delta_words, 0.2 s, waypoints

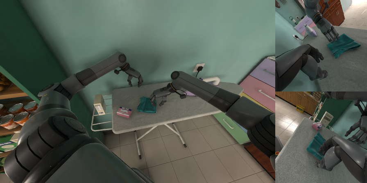R 133 493 396, -6 100 -7, -99 -5 14, 28, tips 17 24 123, 25 68 124, 6 69 124, -15 69 121. L -19 430 525, 0 100 0, -100 0 0, 40, tips 17 -19 124, 26 -75 125, 6 -75 125, -15 -75 121. Camera 1402, 0 69 73, 100 0 0

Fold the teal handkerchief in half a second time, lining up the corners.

R left 4 down 4 tipaway 0 close 1t500500500i500501500m500501500r500500500 L right 0 cw 1 open 1t500500500i500500500r500500500
